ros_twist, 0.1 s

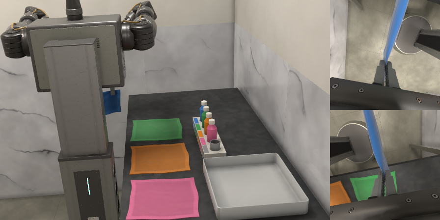R 347 -84 184, 1 0 -100, 100 3 1, 5. L 340 90 185, 0 0 -100, -100 -4 0, 5. Base. Camera -1578 -293 855, 93 -3 -38, -5 -100 -5

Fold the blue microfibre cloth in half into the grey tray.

right_twist: {linear: {x: 0.000, y: 0.000, z: 0.000}, angular: {x: 0.00, y: 0.00, z: 0.00}}
right_gripper: {position: 0.006}
left_twist: {linear: {x: 0.000, y: 0.000, z: 0.000}, angular: {x: 0.00, y: 0.00, z: 0.00}}
left_gripper: {position: 0.006}
cmd_vel: {linear: {x: -0.027, y: 0.000}, angular: {z: 0.00}}
